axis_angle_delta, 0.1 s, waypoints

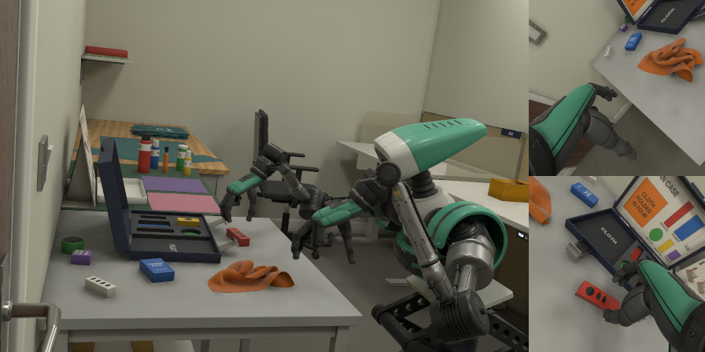R 616 -223 73, 0 1 -100, 97 24 0, 52, tips 15 13 125, 24 80 125, 6 80 125, -10 40 66, -22 39 59. L 542 328 153, -1 0 -100, -96 27 1, 96, tips 15 12 123, 23 -106 124, 6 -106 125, -10 -40 66, -22 -39 60. Base. Camera 980 1455 541, -24 -95 -19, -97 22 12

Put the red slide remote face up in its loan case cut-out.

right position: -0.1 0.1 -2.1; rotation: 0.07 0.48 -0.87 0.3; gripper: 5.1; thumb: 0.0 0.1 0.0; index: 0.0 -0.1 0.0; middle: 0.0 -0.1 0.0; ring: 0.0 0.1 0.0; little: 0.0 0.0 0.0
left position: 0.0 0.0 0.0; rotation: -0.19 0.75 -0.64 0.1; thumb: 0.0 0.0 0.0; index: 0.0 0.0 0.0; middle: 0.0 0.0 0.0; ring: 0.0 0.0 0.0; little: 0.0 -0.1 0.1
